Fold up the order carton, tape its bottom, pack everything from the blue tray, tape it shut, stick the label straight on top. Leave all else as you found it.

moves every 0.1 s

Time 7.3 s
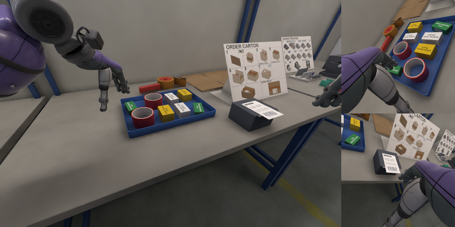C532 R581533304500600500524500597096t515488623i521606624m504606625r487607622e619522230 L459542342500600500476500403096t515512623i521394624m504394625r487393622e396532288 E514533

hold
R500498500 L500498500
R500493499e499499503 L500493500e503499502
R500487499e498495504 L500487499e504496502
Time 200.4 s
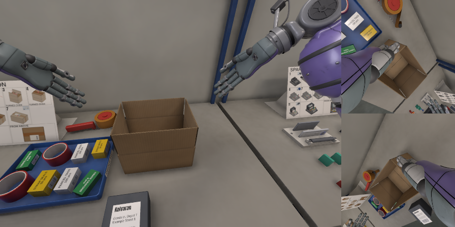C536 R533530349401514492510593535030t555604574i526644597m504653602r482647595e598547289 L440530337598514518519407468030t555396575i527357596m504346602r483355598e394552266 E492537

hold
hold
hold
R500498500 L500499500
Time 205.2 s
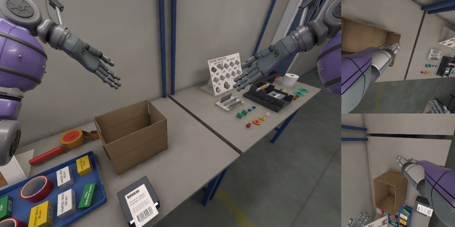C539 R560533356402513514517593533030t555604574i526644597m504653602r482647595e601548280 L466532364599513496511407465030t555396575i527357596m504346602r483355598e412549299 E505540

E639526
E639526
E626523
E600518
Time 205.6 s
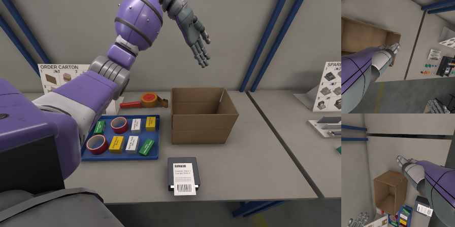C545 R619530303426513566532593518030t555604574i526644597m504653602r482647595e611546217 L546530362580513442489407465030t555396575i527357596m504346602r483355598e465547337 E538546

E563512
hold
hold
hold
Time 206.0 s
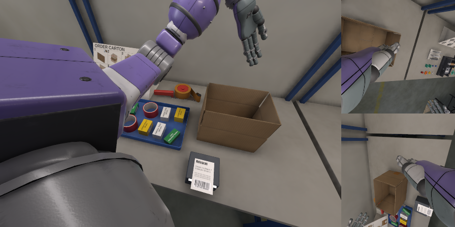C547 R632530276442513580535593511030t555604574i526644597m504653602r482647595e606545194 L573530349566513426482407468030t555396575i527357596m504346602r483355598e488547342 E551548

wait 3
Li500500501
Lt507504502i499503504m500501501
Lt522527516i498513513m500510509r500504504
Lt517556535i496522519m500524517r502515513
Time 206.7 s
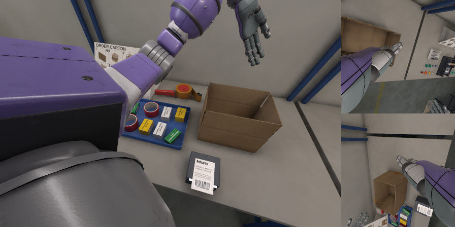C547 R632530275442513580535593511030t555604574i526644597m504653602r482647595e606545193 L574529349566513426482407468033t565404579i526361602m504350605r483356599e488546342 E551548

Lt487581544i496527520m500537519r504525518
Lt442589532m500534513r504528517
Lt445560515i498516508m500522506r503521510
Lt464532500r501513505
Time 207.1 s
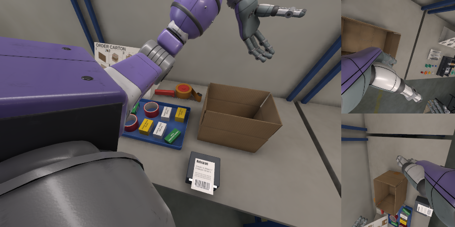C547 R632530275442513580535593511030t555604574i526644597m504653602r482647595e606545193 L574529349566513426482407468096t528501626i522389622m504391625r487388620e488546342 E551548

Lt489512497
L499501501t495504499i500502501
R502504494499497492500 L486513506503500503500
R504510487497493482500 L469528512508501508500e467503506
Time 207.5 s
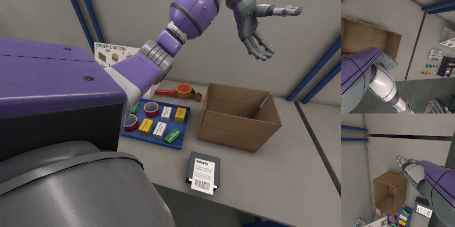C547 R632530274441516579539591511030t555604574i526644597m504653602r482647595e605545192 L571532350565515426483407466096t516512623i521394624m504394625r487393622e486547343 E551548

R505512482496491477500 L459536515510501510500e458503506
R505512482497490475500 L456538516510501510500e459505503
R505513482497490475500 L457539516510502510500
R505514482496490476500 L459538515510502511500
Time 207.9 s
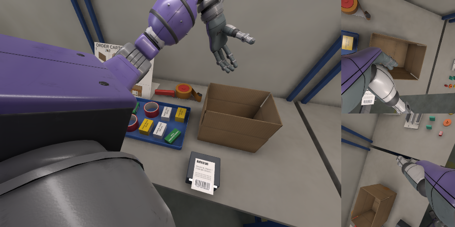C547 R635537266441542569568572514030t555604574i526644597m504653602r482647595e605545185 L553549357561535429496412453096t515512623i521395624m504394625r487393622e469549344 E551548

R505512482497490477500 L460537515510501510500
R505513482497490476500 L459538515510501510500
R504513483497491476500 L459537515510501510500
R504513482496491476500 L458538516510502511500
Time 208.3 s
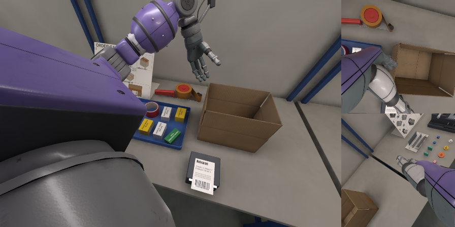C547 R637543258451565559586545522030t555604574i526644597m504653602r482647595e603547175 L535566364553554435508420440096t515512623i521395624m504394625r487393622e453550342 E551548

R503513482496490476500 L459538516510502511500
R503514482497490476500 L459538515511501510500
R503514482497490476500 L458539515511501510500
R503514482497491477500 L459537514510501510500
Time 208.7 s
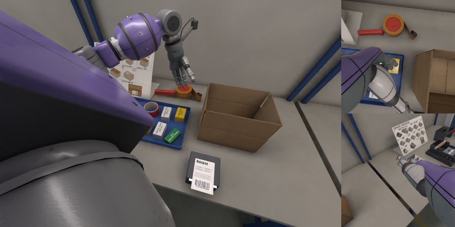C547 R639550250470582549593513534030t555604574i526644597m504653602r482647595e598548163 L517583371542571444517433428096t515512623i521395624m504394625r487393622e439547339 E551548

R504515482497491477500 L459538515510501511500
R504515481496490476500 L459539515511501511500
R503514481496491476500 L460538515510501510500
R503515481497491476500e476469459 L459539515510501510500
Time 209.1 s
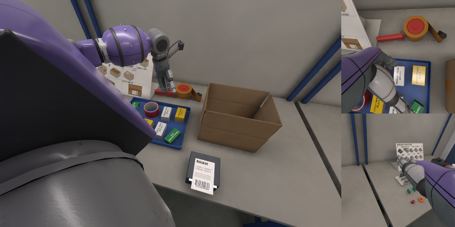C547 R642557241496591541587483547030t555604574i526644597m504653602r482647595e590545147 L498601378529584455525448419096t515512623i521395624m504394625r487393622e429540335 E551548

R503515482497491477500e476444461 L460538515510501510500
R503514483497491477500 L461537514510501510500
R502515484497490477500 L461538514510500510500
R501516483497489477500 L460539515511500510500
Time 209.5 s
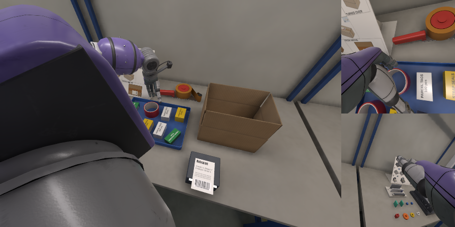C547 R644563233523590537568458560030t555604574i526644597m504653602r482647595e581519136 L481617385515593468531464412096t515512623i521395624m504394625r487393622e426536334 E551548

R501511487498493484500 L472527510508501507500
R500505493499497493500 L488511503
hold
L501500500
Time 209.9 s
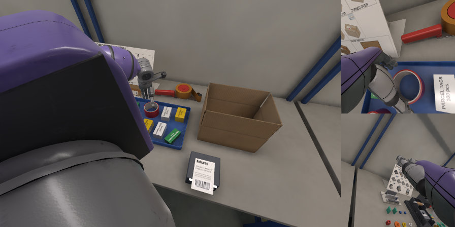C547 R644566230533586538557450565030t555604574i526644597m504653602r482647595e578518134 L473624388509596474532473409096t515512623i521395624m504394625r487393622e425536334 E551548

hold
hold
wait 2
L501500500
hold
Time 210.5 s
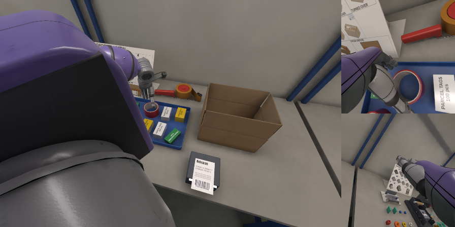C547 R644566230533587537557450565030t555604574i526644597m504653602r482647595e578518134 L473625388509596474532472409096t515512623i521395624m504394625r487393622e425537334 E551548

hold
L500512501
L500524501
L499527501
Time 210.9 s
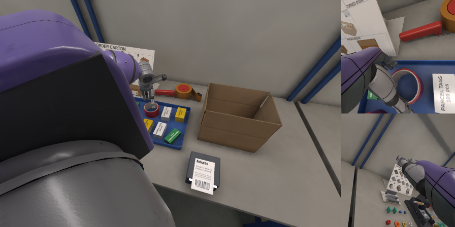C547 R644566230533587537557450565030t555604574i526644597m504653602r482647595e578518134 L473630388509596474532472409096t515512623i521395624m504394625r487393622e426541333 E551548

L499524501
L500522500500501500500
L500519500
L500512500
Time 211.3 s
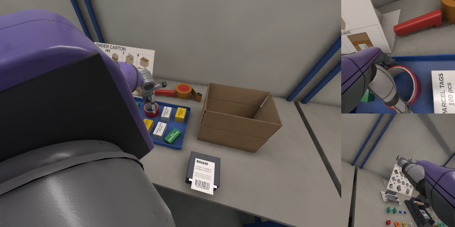C547 R644566230533587537557450565030t555604574i526644597m504653602r482647595e578518134 L473639388509596474531472409096t515512623i521395624m504394625r487393622e428549333 E551548

hold
hold
hold
Lt500491501i500505501m500505500r500505500
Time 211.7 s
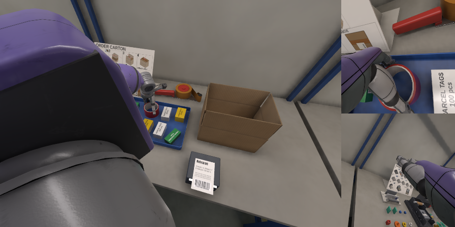C547 R644566230533587537557450565030t555604574i526644597m504653602r482647595e578518134 L473640388509596474531472409096t515511623i521395624m504394625r487394622e428550332 E551548

hold
Lt500492501i500504500m500505500r500505500
Lt500499501i500496499m500505500r500505500
Lm500505500r500505500
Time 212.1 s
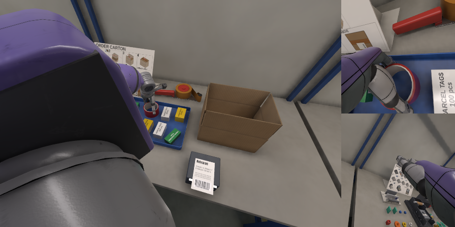C547 R644566230533587537557450565030t555604574i526644597m504653602r482647595e578518134 L473640388509596474531472409092t515507624i521399626m504401625r488401622e428550332 E551548

Lm500505500r500505500
Lt500494501i499500500m499500500r500501500
Lt500488502i500504501m500501500
Lt500484502i500507502m500503500
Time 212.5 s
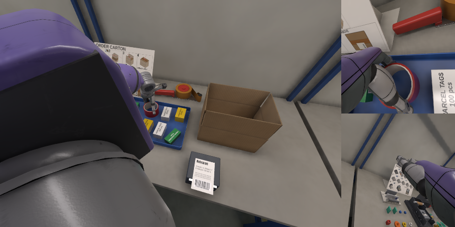C547 R644566230533587537557450565030t555604574i526644597m504653602r482647595e578518134 L473640388509596474531472409089t515504625i521399626m504399625r488404622e428550332 E551548

Lm500506500
L500493500i500505501m500508500
L500480500t499489501i500506502
L501468500
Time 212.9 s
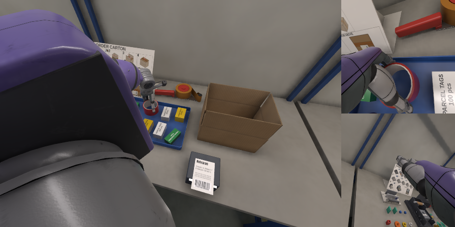C547 R644566230533587537557450565030t555604574i526644597m504653602r482647595e578518134 L473634388509596474531472409088t515502625i521400626m504400625r488403622e427547333 E551548

L502463499m501508501
L506459498500501500500
L512454497500502500500
L516450495500504500500
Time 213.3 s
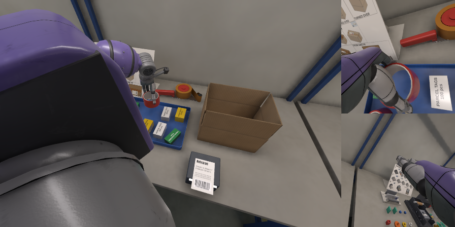C547 R644566230533587537557450565030t555604574i526644597m504653602r482647595e578518134 L477616387509596474529473408088t515503625i521400626m504400625r488403622e425534334 E551548

L519446494500504500500
L521446493499504500500
L523447493499505500500
L526449493499506500500
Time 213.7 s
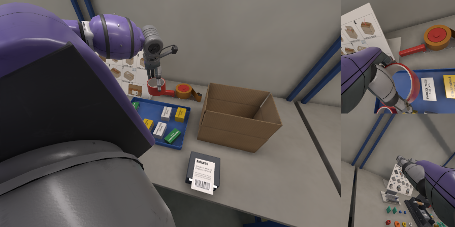C547 R644566230533587537557450565030t555604574i526644597m504653602r482647595e578518134 L486593384506596474523473406088t515503625i521400626m504400625r488403622e424526334 E551548

L530451491499507500500
L533453489500507500500
L535456489500507500500
L538459489499508500500e542524517
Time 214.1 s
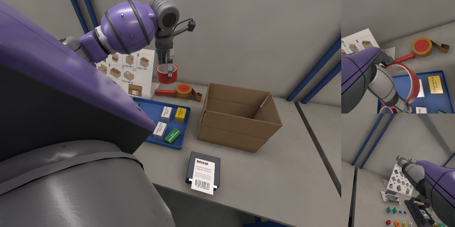C547 R644566230533587537557450565030t555604574i526644597m504653602r482647595e578518134 L500573379504596473513473405088t515503625i521400626m504400625r488403622e433542337 E551548

L541460487499509500500e544505518
L543465486500509500500e543494516
L547469485500509500500t501489501i498505501e543488514
L549477485500510500500e541485511
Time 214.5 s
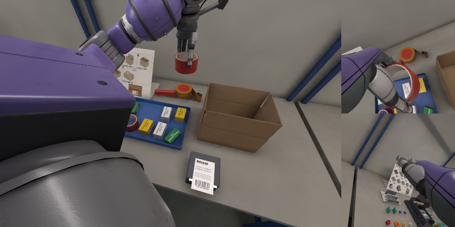C547 R644566230533587537557450565030t555604574i526644597m504653602r482647595e578518134 L519559373500596472500472404088t515503625i521400626m504400626r488403622e453541344 E551548

L550487485500510500500e539486508
L551498484500511499500e535487505
L551511483500511499500e530489503
L547523485500510499500e525493501
